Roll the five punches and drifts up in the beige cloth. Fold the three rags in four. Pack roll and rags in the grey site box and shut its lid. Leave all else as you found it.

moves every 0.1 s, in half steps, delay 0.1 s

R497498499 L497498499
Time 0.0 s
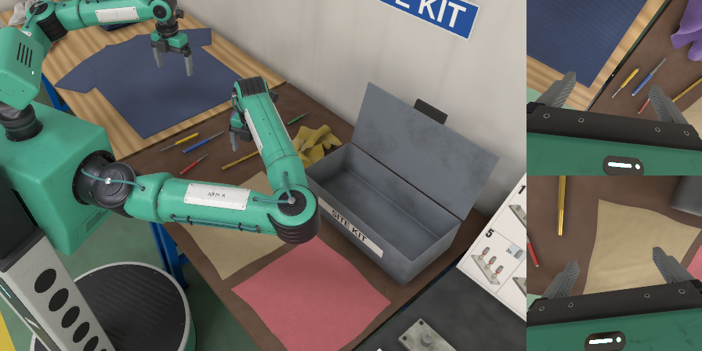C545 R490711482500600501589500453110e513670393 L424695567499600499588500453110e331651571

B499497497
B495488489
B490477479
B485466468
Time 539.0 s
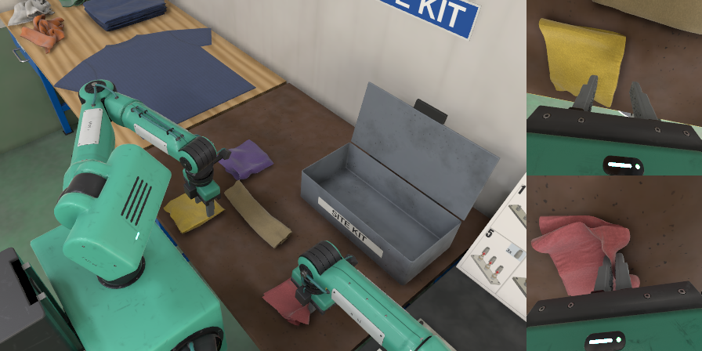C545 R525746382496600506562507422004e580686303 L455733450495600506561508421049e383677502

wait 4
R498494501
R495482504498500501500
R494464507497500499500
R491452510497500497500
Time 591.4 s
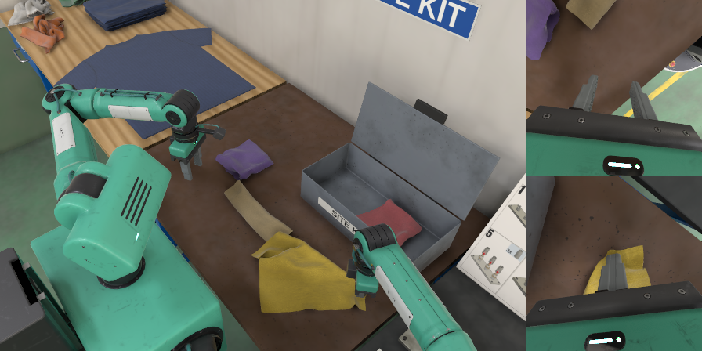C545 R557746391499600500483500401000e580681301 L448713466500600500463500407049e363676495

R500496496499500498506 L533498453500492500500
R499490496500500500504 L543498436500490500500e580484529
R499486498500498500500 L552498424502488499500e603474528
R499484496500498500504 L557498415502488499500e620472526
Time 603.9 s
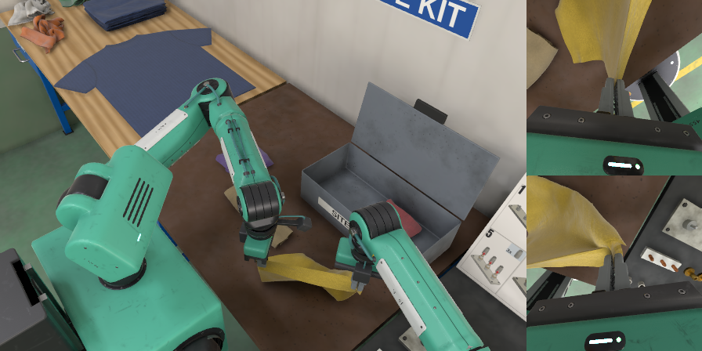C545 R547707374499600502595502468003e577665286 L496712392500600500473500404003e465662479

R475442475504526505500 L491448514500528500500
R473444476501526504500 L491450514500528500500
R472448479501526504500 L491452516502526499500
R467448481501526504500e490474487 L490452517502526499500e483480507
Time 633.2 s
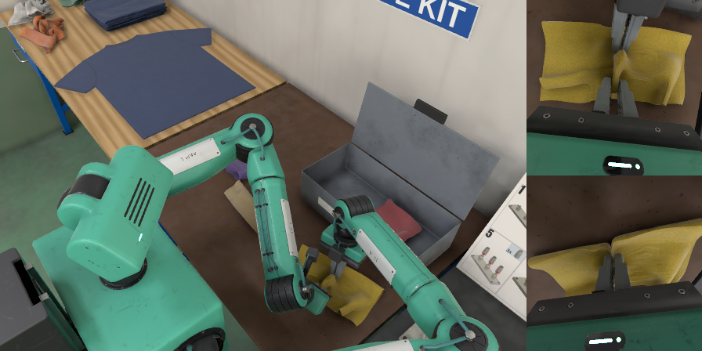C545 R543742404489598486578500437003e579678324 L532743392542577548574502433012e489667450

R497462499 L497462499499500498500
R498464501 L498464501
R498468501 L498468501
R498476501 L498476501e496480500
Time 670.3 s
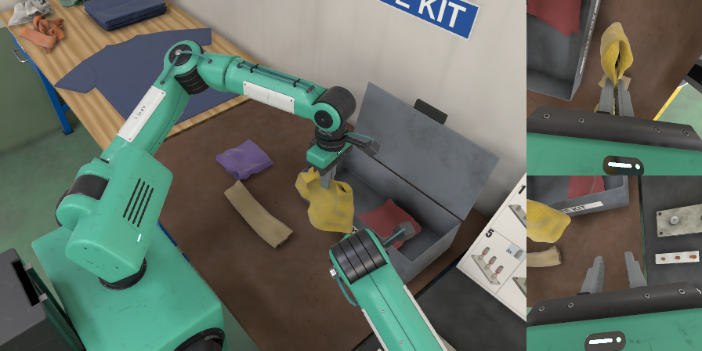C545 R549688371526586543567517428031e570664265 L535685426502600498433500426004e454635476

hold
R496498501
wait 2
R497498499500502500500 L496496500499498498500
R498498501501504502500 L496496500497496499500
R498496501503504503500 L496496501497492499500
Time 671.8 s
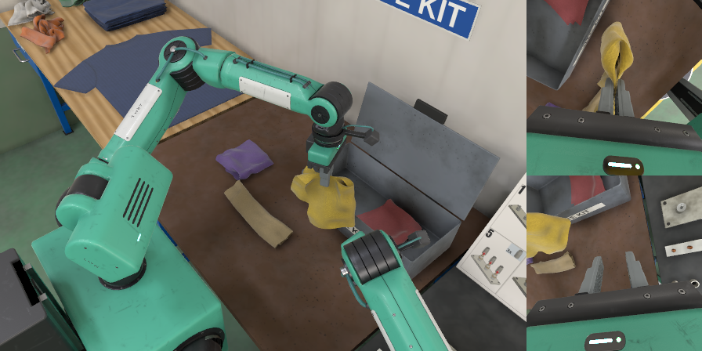C545 R551686371519586547553531421034e569666262 L534683426504600496455498411004e451632476

R501492502507514519503e492502486 L493490498496468500500e491484495
R503492501507516519500 L491490499496466500500
R503492501507516519503 L491488499496466500500
R503492501508516520500 L494488500496466501500
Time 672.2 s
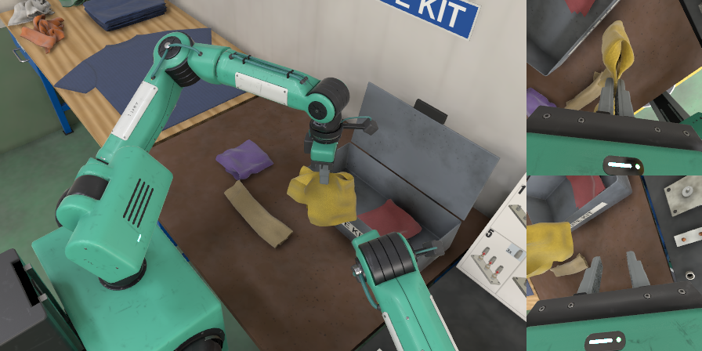C545 R552685372512586550539543418037e568667259 L533681426505600494479495402004e448629475

R503490503507516523500 L494488500496464501500
R503492501507516523500 L493490498496464500500
R503492501506516521503 L492490501496464500500e488486496
R503490501504516522500 L492488501496464500500e489484494
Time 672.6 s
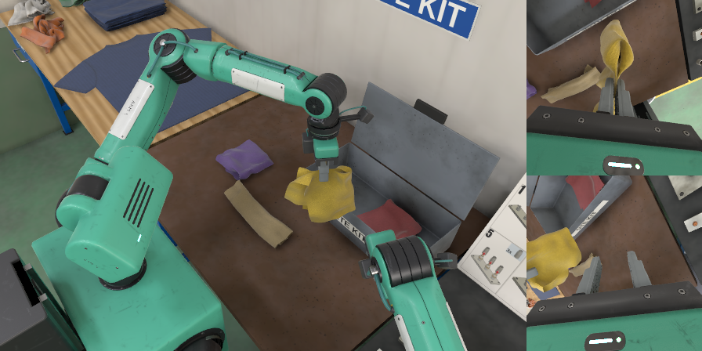C545 R553684372504584554520553417039e566669256 L532679426506600493506492400004e446627475

R503490503504516522500 L494488500494464500500e491486495
R503492503504514522500 L494490500494464502500
R501492504504514522500 L494492500494466502500
R501492504504514520500 L494492500496466500500
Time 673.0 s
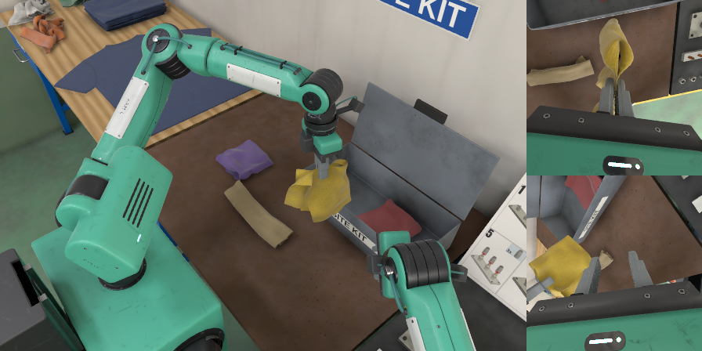C545 R555682372496582557500557418042e565670254 L531677426507599491534489407004e444623474

R503492503504512520503 L494492500496468500500
R501492502504510520500 L494494500496470501500
R501494502503510518500 L496494500494470502500
R501492504502510516500 L495494498494472502500e495488493
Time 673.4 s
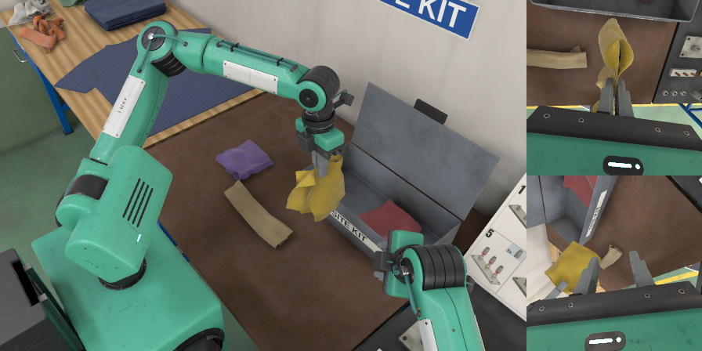C545 R555681373488579560483558421045e565671253 L530675426509599490556487418004e442621474

R500492504501512519500 L494496500496470501500
R498492505501510519500 L494496500496470501500
R498492507502510521500 L496496500494468502500
R500492506500510522500 L496496501494468502500
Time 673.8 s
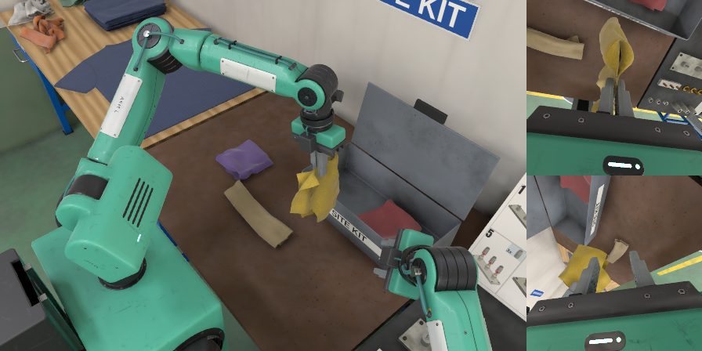C545 R556679374482576563469556423045e565672253 L530675426510599489574485434004e440619473

R500494506500510522503 L496496501494466502500
R498492507500510522500 L494496500494466502500e493488492
R497492508500510522500 L494496500493466503500
R497492510498510522500 L496496500493464503500
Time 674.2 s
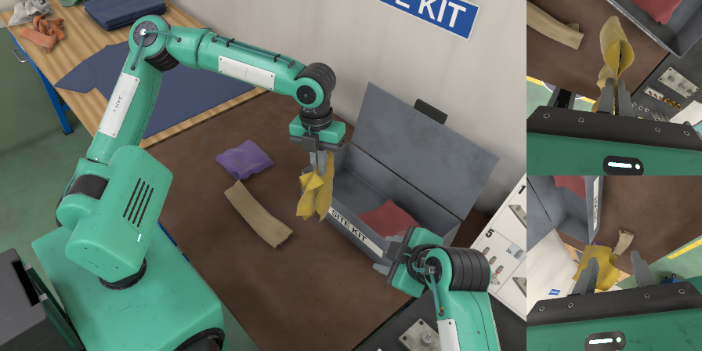C545 R557678375473571565452548427048e565672253 L530674426511599487590485459004e437616471

R500492511499510524500 L496496500494464502500
R499492509499508524500 L496496500494464502500e493486492
R497492508498508522500 L496496500493466503500
R497490510498508522500 L496496500493466503500
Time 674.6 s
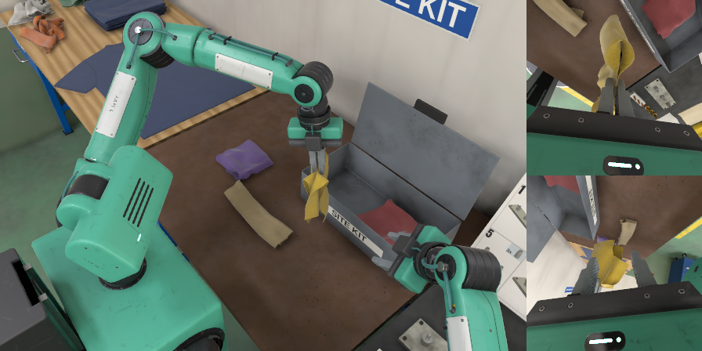C545 R557677377466567566440539430048e566673254 L529674426512598485597485483004e436614470

R497492510497508520500 L496498501493466503500
R497492510497506520500 L496496501493466503500e494488490
R495492510497506520500 L494496500493468505500
R495492509497506520500 L495496498493470505500
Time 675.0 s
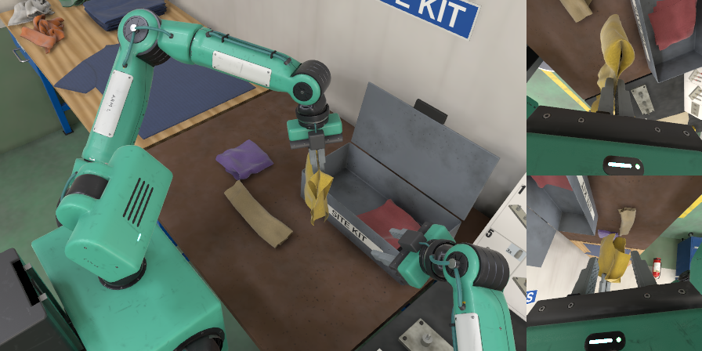C545 R557675379459562567431527433048e567673256 L529673426514598483599488510004e434611469

R497494508497506519500 L496498501494472502500
R499494509498504516500 L496498501494472502500e499504503
R497494508498504516500e503496507 L496496500495474504500e503512512
R497494508498504516500 L496496500495476504500
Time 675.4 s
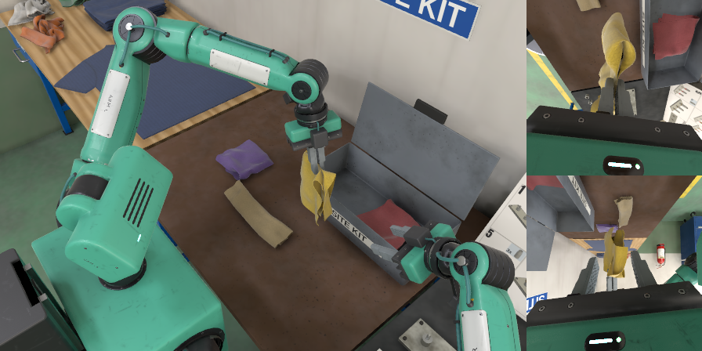C545 R557674381453557568425515436048e568674258 L529673426515597482594492532004e433610468

R497492508497504514500 L496498501494478502500
R496494506498502512500 L496498500494482502500
R496496506497502510500 L496496500496484501500
R498496505498502507500 L496496501498486501500
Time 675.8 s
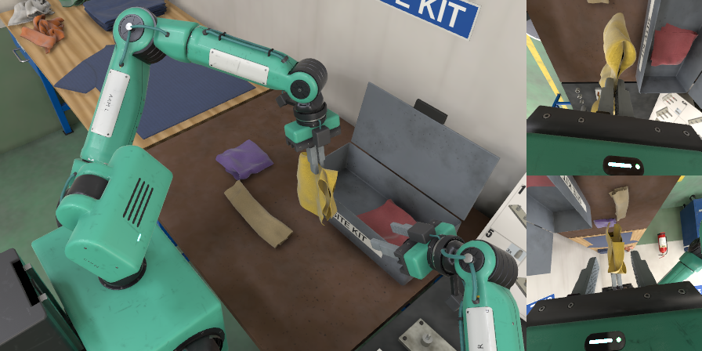C545 R557673383449553568422505437048e568673259 L529673426515597481588496548004e432611469

R497496503498502507500 L496498501498490501500
R496496501 L496498500498494501500
R496498501499500503500 L496498500498496501500
hold
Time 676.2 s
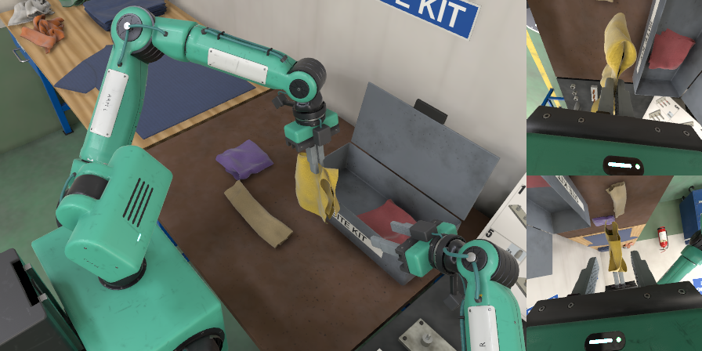C545 R557673384447551568421500438048e569674259 L529673426516597480583498555004e431610468

L498500501500498500500
hold
hold
hold
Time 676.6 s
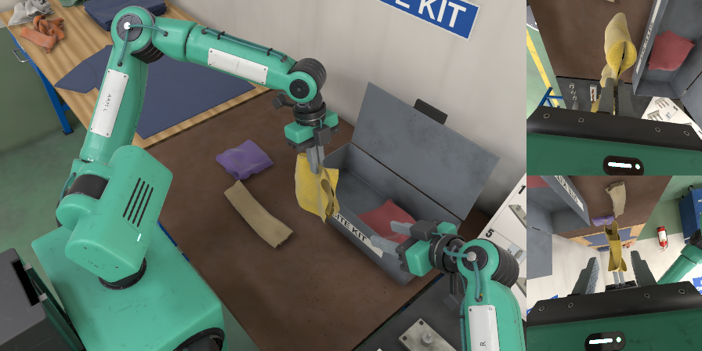C545 R557673384446550568421499438048e569674259 L529673426516597480583498556004e432610468

hold
hold
hold
hold
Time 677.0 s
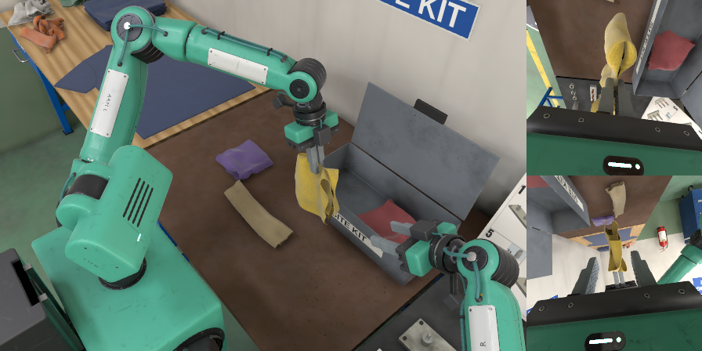C545 R557673384446551568421499438048e569674259 L529673426516597480583498556004e432610468

hold
hold
hold
hold
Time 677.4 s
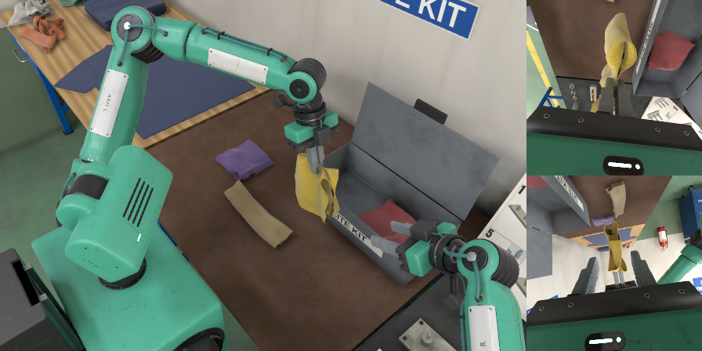C545 R557673384446551568421499438048e569674259 L529673426516597480583498556004e432610468

hold
R494498502502502499500
R494500507503504501500 L496498500500496500500
R491502510503508501500 L496498500500492500500
R488504513504512500500 L496498501500490500500
R485504517504516500500 L496498501500490500500
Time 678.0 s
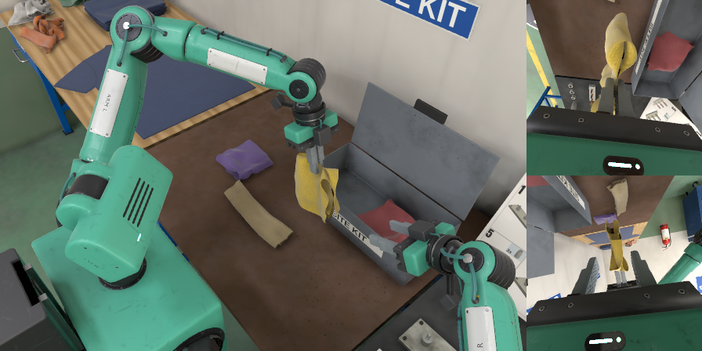C545 R556673385449549570419500441048e568674259 L528673426516597481581498559004e431609468

R485504521506520500500 L497496499500488500500
R484506526507522502500 L497498499500484500500
R484508526508522503500 L497498499498482501500
R482508526510522503500 L496498501498484501500e497490488
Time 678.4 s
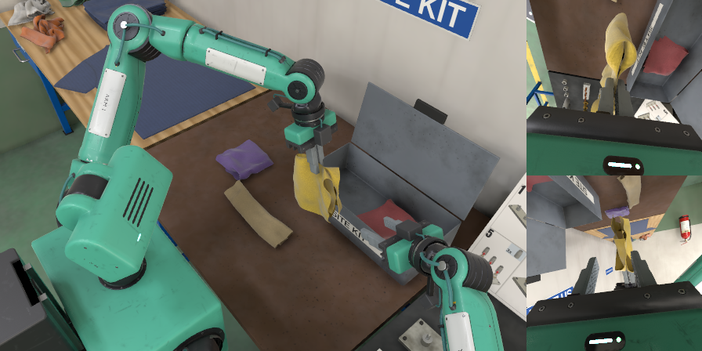C545 R554675390459545579412502453048e567674257 L528673426518597483575498567004e430608466

R481508527510524503497 L496498501499484498500
R481506527508524503500 L497498499499482498500
R482508524508524503500 L496498500500482500500
R484508524508522503500 L498498501500484500500
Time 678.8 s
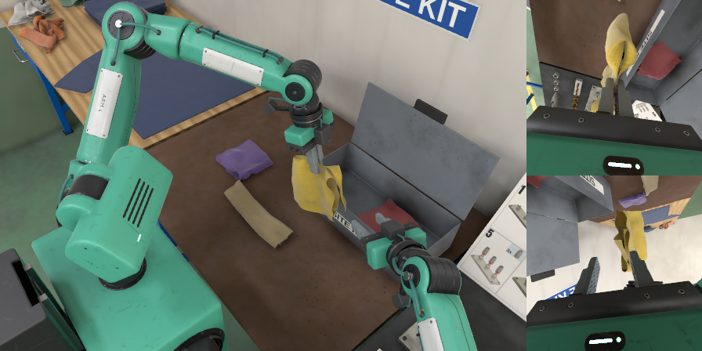C545 R550677396473539588405502470045e567674256 L528673426520597484565499576004e429605464

R485506521508520503500e503480507 L498498501498486501500
R488504518505516502500 L496498500498488501500
R489502515505514502500 L496498500499490498500
R489502511505510502500 L497498499499494498500
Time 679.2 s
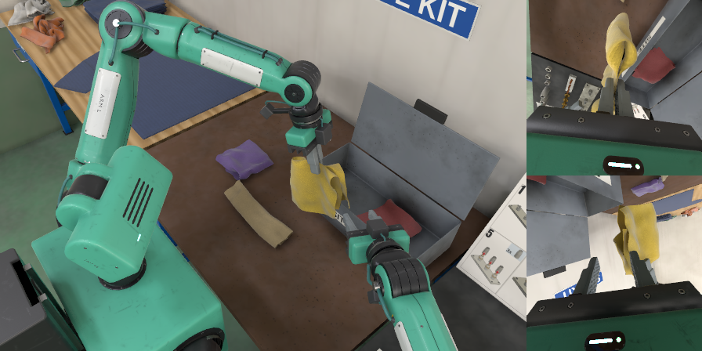C545 R548679400486533593401501484045e567670257 L528673426521597486556500583004e428603462

R492500507503506501500 L498498501500496500500
R495500504
hold
hold
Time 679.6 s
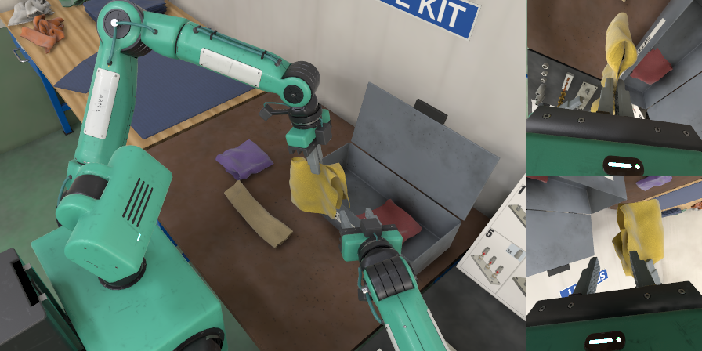C545 R547679402490531595401500490045e568670259 L529673426522597486553500585004e428603461

L496498500
hold
hold
hold
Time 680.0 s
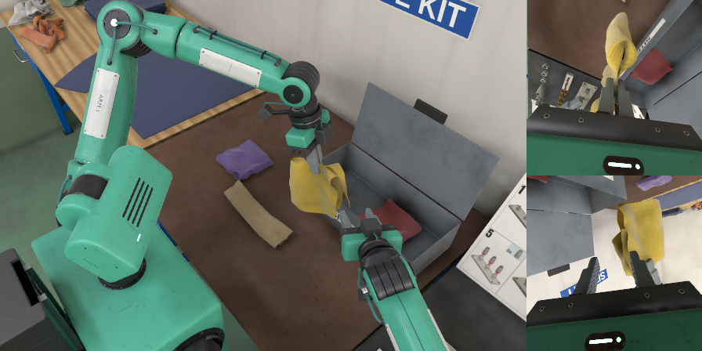C545 R547679402490531595401500490045e568670259 L528673426522597486554500584004e428603461

hold
hold
hold
hold
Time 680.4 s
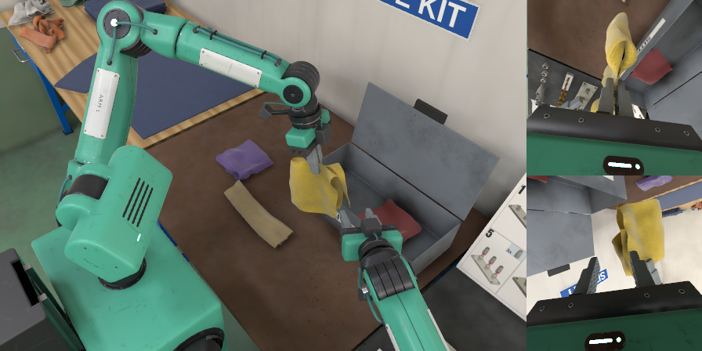C545 R547679402490531595401500490045e568670259 L529673426522597486554500584004e428603461

hold
R495502509
R495504519500500500497
R494508533
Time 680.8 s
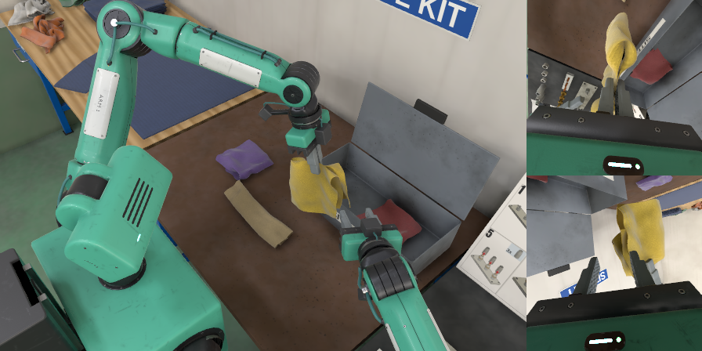C545 R546680403490531595401500490045e569670260 L528673426522597486554500584004e428603461

R490510540500500500497
R489510543
R491510542500500500497
R492508533e514502542
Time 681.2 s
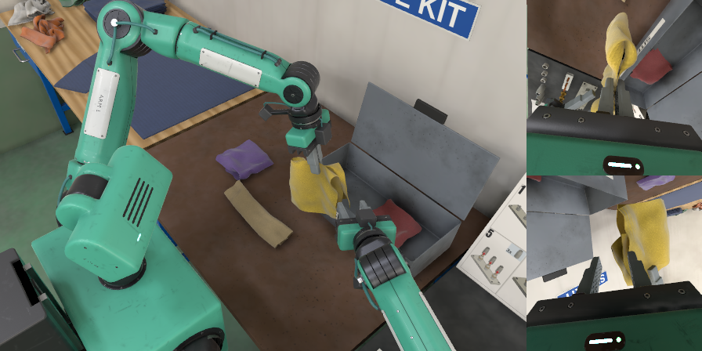C545 R545682411490531595401500489039e573670269 L529673426522597486554500584004e428603461

R494506522e508496527
hold
R496498501
hold
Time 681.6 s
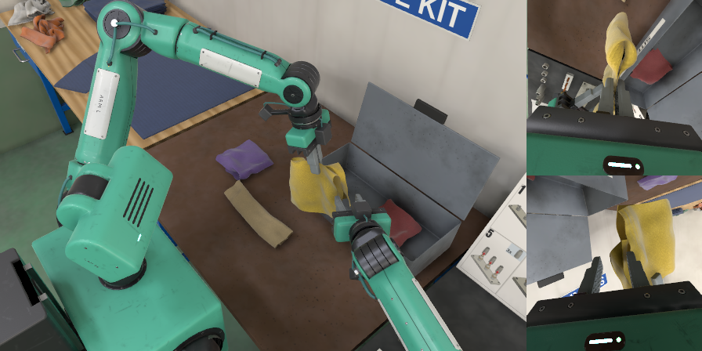C545 R545684416490531595401499489036e575670275 L529673426522597486554500584004e428603461

R496498501499500498491
hold
hold
R497498499
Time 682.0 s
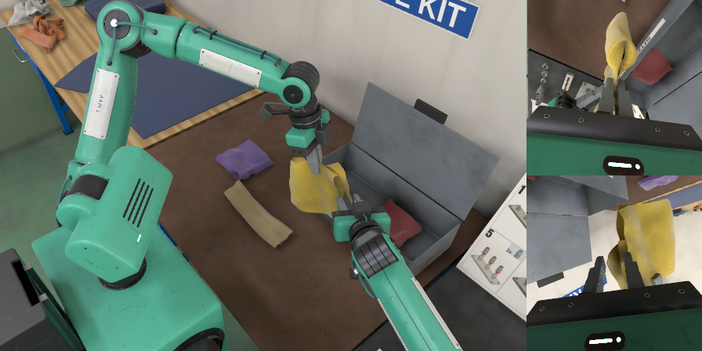C545 R545684417490531594401500489027e575670275 L528673426522597486554500584004e428603461

R497498499502500499487
hold
hold
hold
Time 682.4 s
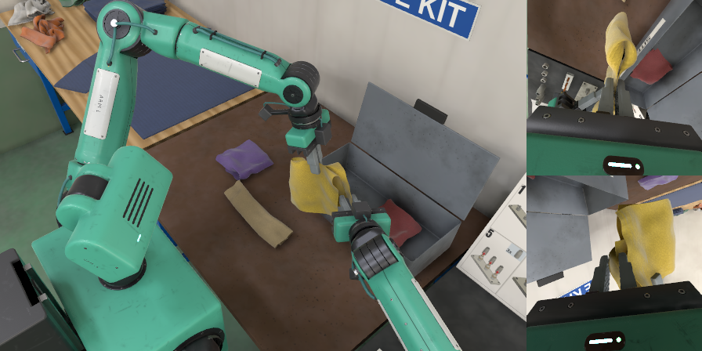C545 R545684416490530595401500489014e575670275 L528673426522597486554500584004e428603461

hold
hold
hold
hold
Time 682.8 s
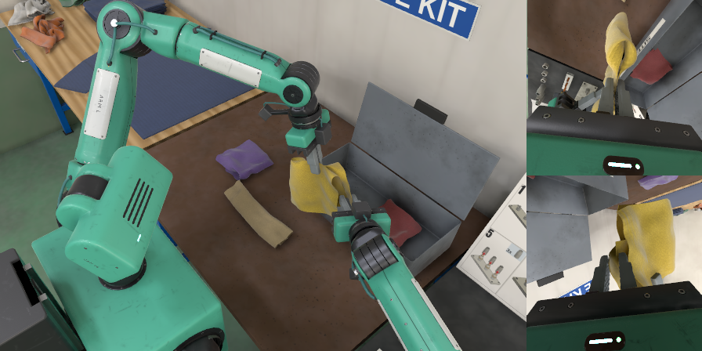C545 R545684416490530595401500489014e575670275 L528673426522597486554500584004e428603461

hold
hold
hold
hold
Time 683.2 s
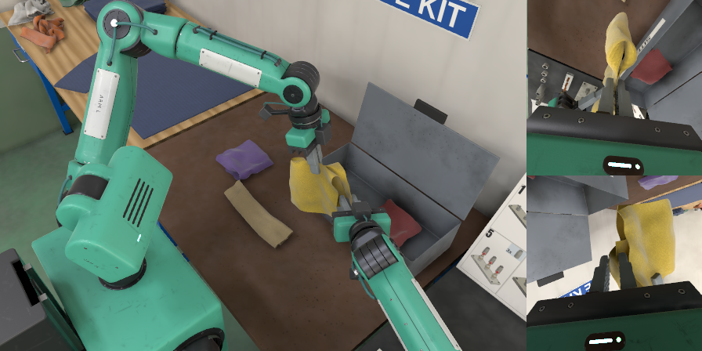C545 R545684416490530595401500489014e575670275 L528673426522597486554500584004e428603461

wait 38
R496498500500500500493
R496498500500500500493
R498498501500500500495
hold
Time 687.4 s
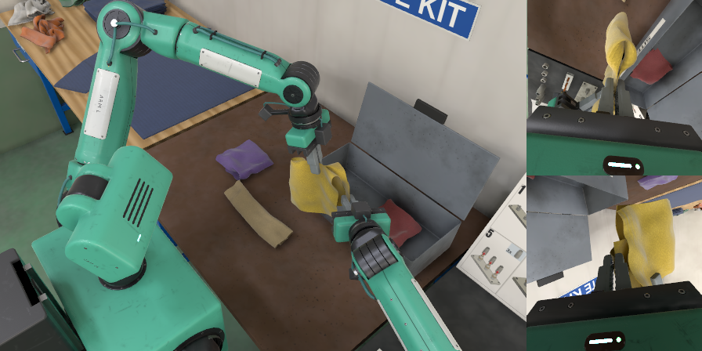C545 R544684416490530595401500489005e575670275 L528673426522597486554500584004e428603461

hold
hold
R496498500
hold
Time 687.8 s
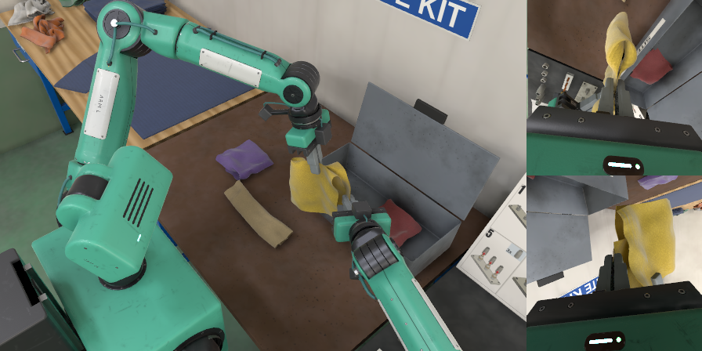C545 R545684417490530595401500489002e575670275 L529673426522597486554500584004e428603461

hold
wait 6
L496498501500500500504
hold
L497498499500500500513
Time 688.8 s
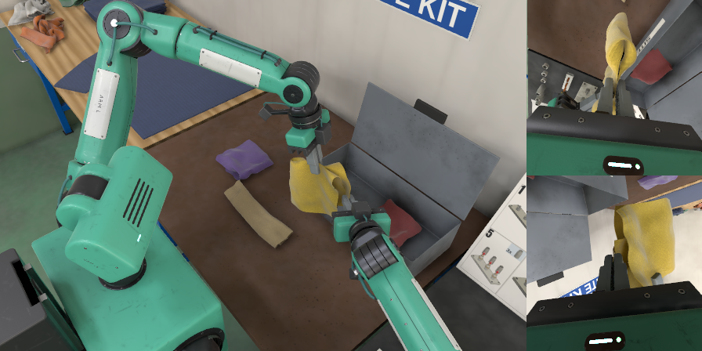C545 R545684416490530595401500489002e575670275 L528673426522597486554500584006e428603461

hold
hold
hold
L496500501499500498512
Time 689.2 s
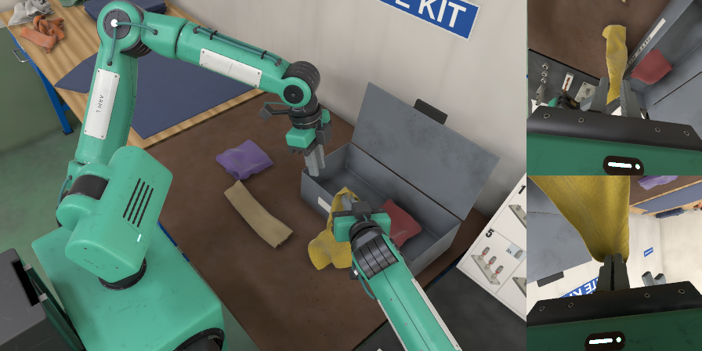C545 R545684416490530595401500489002e575670275 L529673426522597486554500584019e428603461

hold
hold
hold
L497498499500500500505
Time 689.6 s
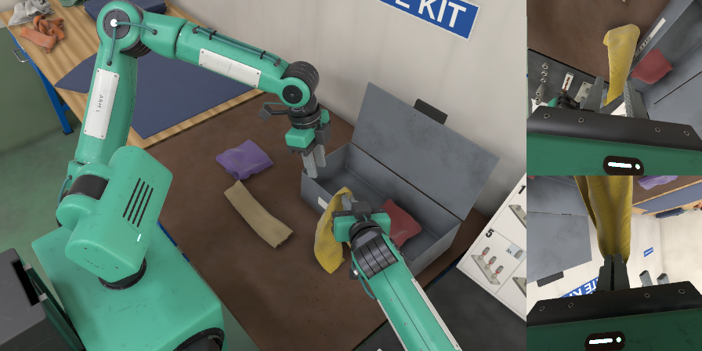C545 R545684416490530595401500489002e575670275 L528673426522596486554500584031e428603461

L496496500
R499498496 L493490503500502500500
R500496494498498501500 L486478508500504500500
R500494489497496499500 L479468513499508498503
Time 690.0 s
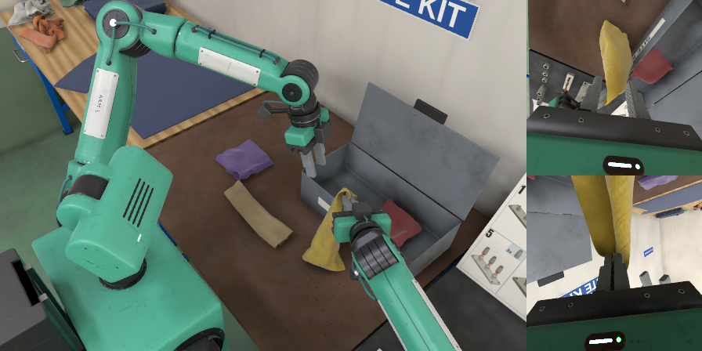C545 R545684416490531595401500489002e575670274 L528671427522597486554500584036e427603462

R501494487497496499500 L476464516499510498500
R500494485496494500500 L474464517501512497500e475502512
R500492485496494500500 L475468514500514496500e475502512
R501490487496494500500 L477476513499516496500
